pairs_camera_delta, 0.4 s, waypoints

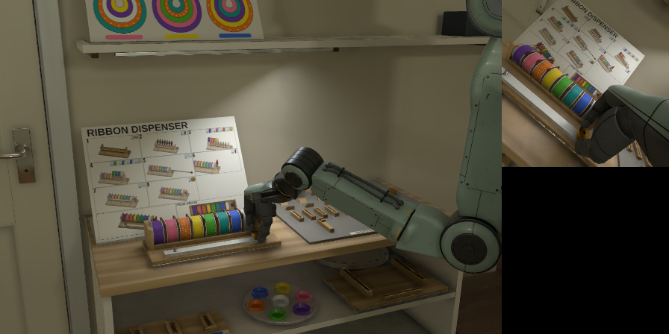R 14 154 1252, -9 89 45, -44 -44 78, 10, tips 17 35 149, 21 76 150, 8 53 84, -13 50 75. Base. Camera 542, 0 -96 -28

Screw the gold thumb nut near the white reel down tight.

position x=+0 y=+0 z=+0 rotation rx=+0.1 ry=+0.0 rz=+0.1 grip=+5 thumb thumb_x=-8 thumb_y=-3 thumb_z=+0 index index_x=+8 index_y=+3 index_z=+0 middle middle_x=+0 middle_y=+0 middle_z=+0 ring ring_x=+0 ring_y=+0 ring_z=+0 | base forward=+0 left=+0 turn_left=+0.0
